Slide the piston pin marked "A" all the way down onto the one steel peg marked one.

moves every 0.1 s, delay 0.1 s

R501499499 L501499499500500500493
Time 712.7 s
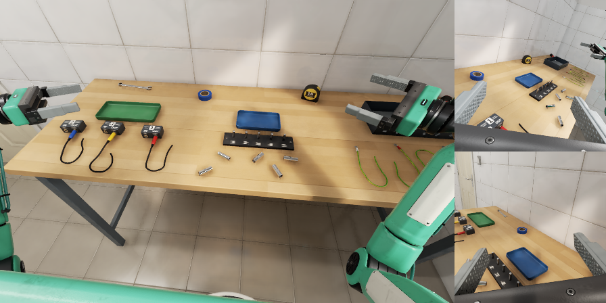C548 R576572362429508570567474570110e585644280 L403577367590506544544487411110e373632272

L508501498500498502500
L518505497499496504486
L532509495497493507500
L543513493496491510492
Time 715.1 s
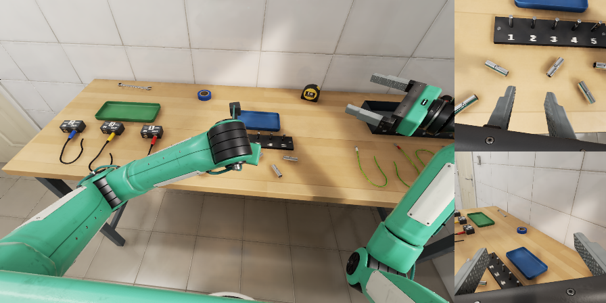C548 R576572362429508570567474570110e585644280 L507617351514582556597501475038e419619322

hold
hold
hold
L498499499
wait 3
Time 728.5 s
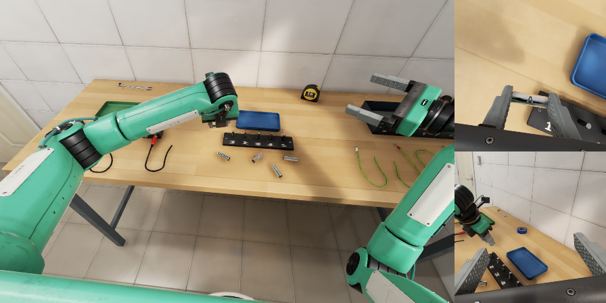C548 R576572362429507570567474570110e585644279 L485624391489589544597499525045e406592333

L477526487500477500500e493502497
L488522493500484501500e500499500
L496516496499492501500e503497502
L499508498500497500500e501495502
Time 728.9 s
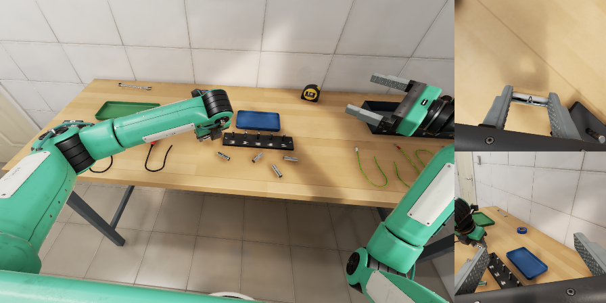C548 R576572362429508570567474570110e585644279 L479634387478589540587500549045e404592332

L499504499e500497501
L499502499
hold
L500500499500500500514
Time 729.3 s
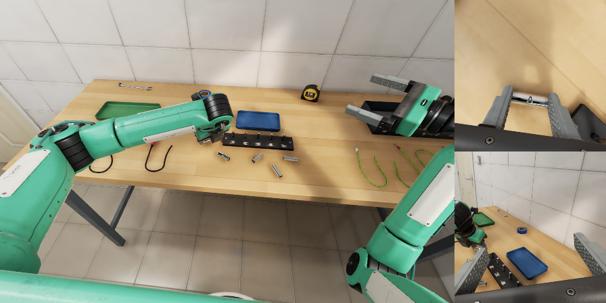C548 R576572362429508570567474570110e585644279 L479635387478589540587500549045e404591333

L500499499500500500512
hold
hold
hold
L500496498
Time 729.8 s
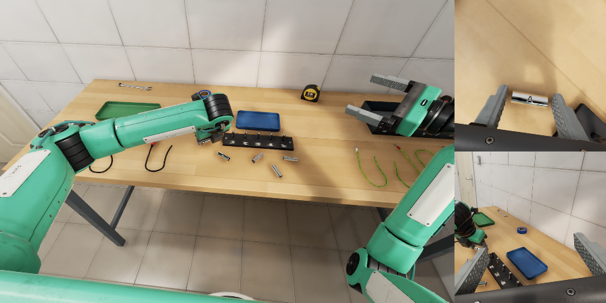C548 R576572362429508570567474570110e585644279 L479636387478589540587500549057e404592333

L501492496
L502486494
L504483492
L504483492
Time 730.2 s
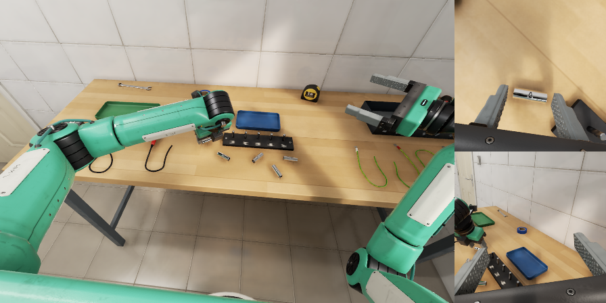C548 R576572362429508570567474570110e585644279 L480631385478589540587500549057e404590333

L503486493e501489504
L502491495e501489504
hold
hold
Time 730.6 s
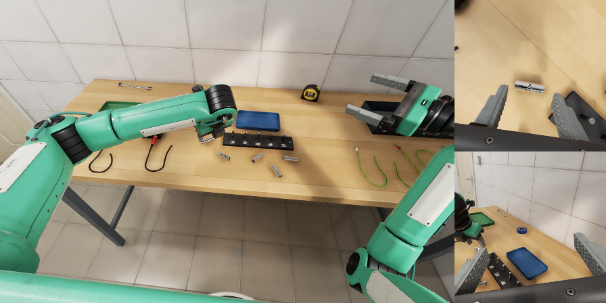C548 R576572362429508570567474570110e585644279 L481627384478589540587500549057e405586334

hold
L497497500503495495497
L494495500507489488494
L490493499509483481500
L489492499510478475497
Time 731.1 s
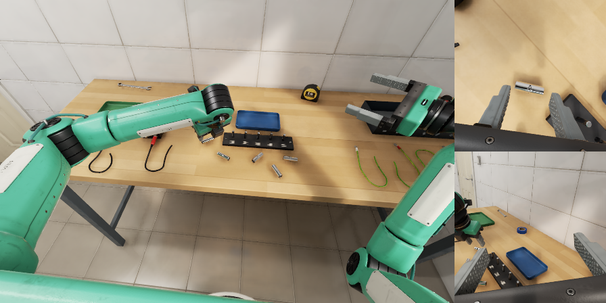C548 R576572362429507570567474570110e585644279 L480626384483588543581487557051e399589331

L488491499508476471500
L488492499505475468496
L489493499502476467500
L491495499498476466497
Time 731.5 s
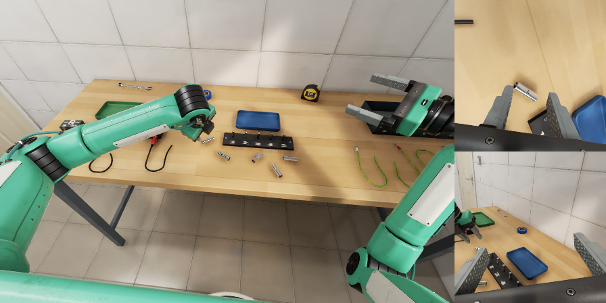C548 R576572362429508570567474570110e585644279 L475623384505586550543453577044e387598322

L493498498493477467500e479518476
L495500498489478467497
L498503499485478468500
L500506499482479470500
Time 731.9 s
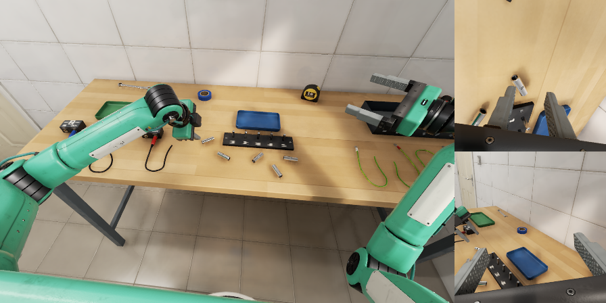C548 R576572362429508570567474570110e585644280 L473622383527584547497452587038e380604314

L503509499480481475500
L505510499480484479500
L505509500483488485500
L504507500488492490500
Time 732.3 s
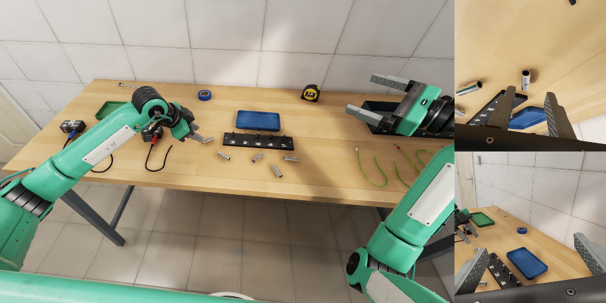C548 R576572362429508570567474570110e585644280 L473626383547581534459486590038e380612308

L503503499494496495500
hold
L500499499500500500500
hold
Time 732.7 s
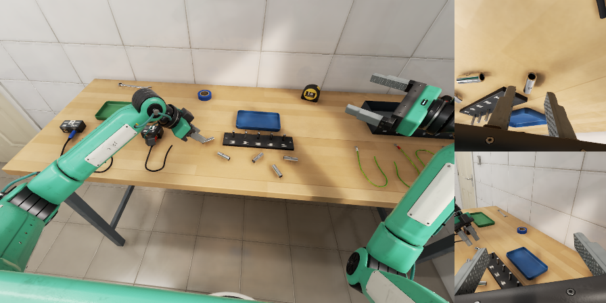C548 R576572362429508570567474570110e585644280 L474628384552580529451500587038e381614307

L501500499
L505506501
L509512503
L510515504
L509513504500500500493
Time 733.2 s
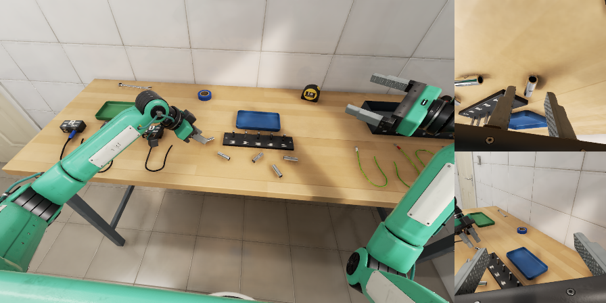C548 R576572362429508570567474570110e585644280 L476631384552580529452500587038e383616308

L506510503
L504506501
L502502500
L501500499
